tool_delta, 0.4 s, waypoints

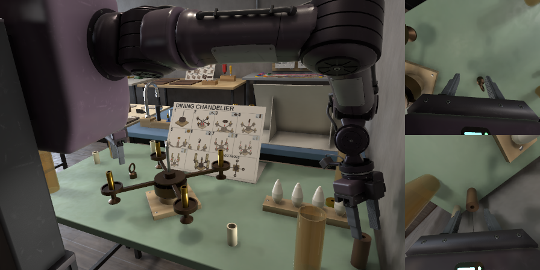R 348 422 512, 14 95 -27, 89 0 45, 53. L -341 410 947, -1 100 -1, -60 0 80, 59. Base. Camera 1308, -2 33 94, 100 5 0

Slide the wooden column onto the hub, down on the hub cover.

R516501545 L500500500 B500500500
